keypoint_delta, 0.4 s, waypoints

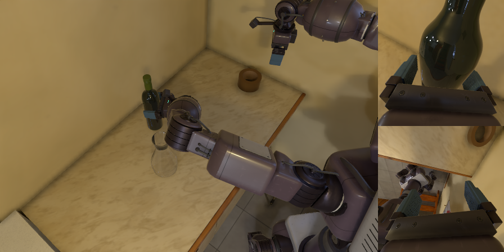R 309 666 829, 0 100 0, 24 0 97, 94. L -182 922 805, -99 8 15, 15 1 99, 94. Camera 1063, -1 80 60, 100 1 0

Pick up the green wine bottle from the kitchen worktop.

R500500500 L500500500494500460506500540
